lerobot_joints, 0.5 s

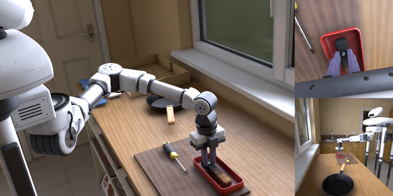R joints -42 97 99 108 87 79 -145, 712 -93 48, 0 -1 -100, 98 -18 1, 18. Torso joints 672. Base. Camera 74 -891 760, 43 81 -40, 85 -52 -12
{"j1.pos": -42.1, "j2.pos": 96.5, "j3.pos": 99.4, "j4.pos": 107.9, "j5.pos": 86.6, "j6.pos": 78.5, "j7.pos": -144.6, "grip.pos": 16, "t1.pos": 671.7, "forward.pos": 0.0, "left.pos": 0.0, "turn_left.pos": 0.0}

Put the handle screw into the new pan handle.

{"j1.pos": -42.0, "j2.pos": 96.4, "j3.pos": 99.6, "j4.pos": 107.9, "j5.pos": 86.8, "j6.pos": 78.4, "j7.pos": -144.7, "grip.pos": 0, "t1.pos": 671.5, "forward.pos": -0.1, "left.pos": 0.2, "turn_left.pos": 0.0}
